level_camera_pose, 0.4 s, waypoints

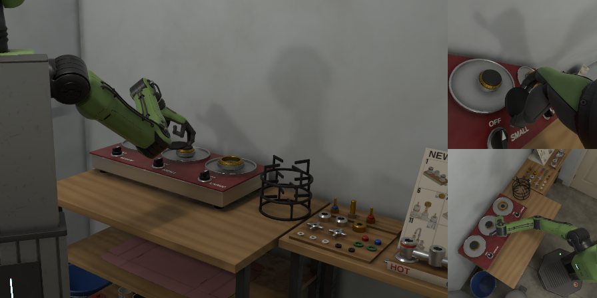R -151 601 1964, 7 100 -5, 98 -6 19, 71, tips 15 3 125, 24 89 125, 6 90 125, -10 43 55. Base. Camera 1559, 1 30 95, 100 -2 0
R462650741507600495598494519071t500500500i500500500m500500500r500500500 B500500500

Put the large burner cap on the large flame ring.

R487648753500600500600500501056t500515500i499493500m500493500
